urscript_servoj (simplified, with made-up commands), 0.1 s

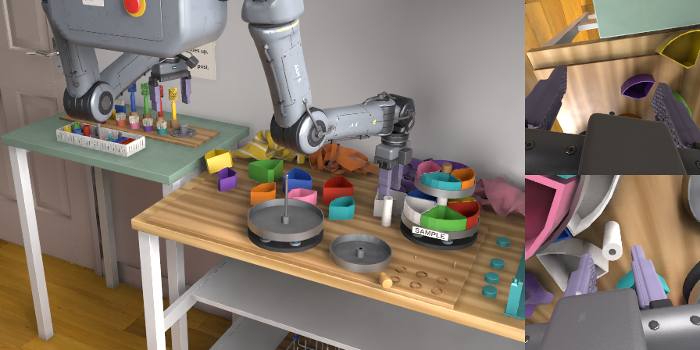R joints 12 3 16 76 -1 -88 89, 483 -378 121, 0 0 -100, -97 25 0, 40. L joints 4 0 3 108 -1 -112 69, 439 266 257, 0 0 -100, 95 -32 0, 94. Torso joints 756. Base. Camera -1008 -799 830, 81 43 -41, 47 -88 1
right: servoj([0.2030, 0.0604, 0.2879, 1.3215, -0.0165, -1.5305, 1.5491])
right: rq_move(147)
left: servoj([0.0645, -0.0038, 0.0579, 1.8814, -0.0214, -1.9502, 1.2100])
left: rq_move(0)
set_torso([0.756])
set_base([0.000, 0.000, 0.0000])

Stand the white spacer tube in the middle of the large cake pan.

right: servoj([0.2061, 0.0615, 0.2870, 1.2944, -0.0141, -1.5067, 1.5482])
right: rq_move(146)
set_base([0.000, 0.000, -0.0002])
